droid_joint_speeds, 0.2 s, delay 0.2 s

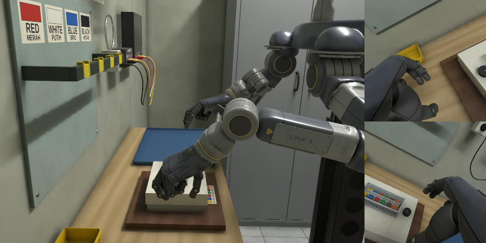R joints 5 35 -71 126 -15 -107 69, 391 30 196, 32 21 -92, 95 -5 31, 88, tips 15 -5 125, 24 98 125, 6 98 126, -10 41 65, -21 39 58. L joints 90 67 -84 103 76 -61 12, 463 349 141, 0 -26 -97, -100 2 0, 44, tips 15 -17 124, 23 -76 125, 6 -76 125, -10 -40 66, -21 -39 60. Torso joints 595. Base. Camera 468 980 483, -1 -96 -26, -100 1 2

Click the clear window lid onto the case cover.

[1.06, -0.45, -0.94, 0.33, -0.37, 0.36, -0.21, 0.08, 0.000, 0.000, 0.000, 0.000, 0.000, 0.000, 0.000, 0.000, 0.000, 0.000, -0.005, 0.002, 0.000, 0.000, 0.000, -0.02, 0.01, 0.01, -0.02, 0.01, 0.00, 0.00, 0.54, 0.000, 0.000, 0.000, 0.000, 0.000, 0.000, 0.000, 0.000, 0.000, 0.000, 0.000, 0.000, 0.000, 0.000, 0.000, -0.004, 0.000, 0.000, 0.00]
